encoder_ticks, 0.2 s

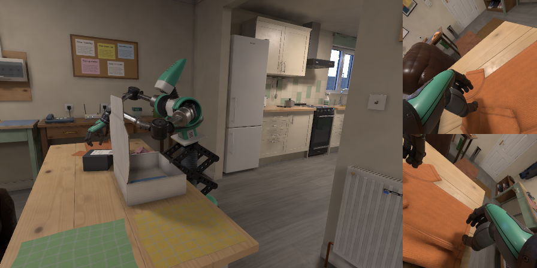R joints -49 139 63 110 68 -62 77, 582 -110 859, -1 -1 -100, 100 -1 -1, 29, tips 15 25 124, 21 68 125, 4 69 125, -13 69 122, -28 71 109. L joints 86 36 -64 97 46 -84 53, 633 113 858, -1 0 -100, -100 0 1, 31, tips 15 -24 124, 21 -70 125, 4 -70 125, -12 -70 121, -27 -73 110. Torso joints 140. Base. Camera 688 1524 1205, -46 -86 -21, -88 47 3
1491,3633,2761,3298,2825,1344,2922,29,15,25,124,21,68,125,4,69,125,-13,69,122,-28,71,109,3026,2462,1321,3156,2574,1093,2651,31,15,-24,124,21,-70,125,4,-70,125,-12,-70,121,-27,-73,110,140,0,0,2048

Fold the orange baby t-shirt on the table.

1477,3659,2761,3232,2841,1366,2888,29,15,25,124,21,69,125,4,68,125,-13,69,122,-28,71,109,3040,2420,1320,3069,2568,1120,2614,31,15,-24,125,21,-70,126,4,-70,125,-12,-71,121,-27,-73,110,140,0,0,2048
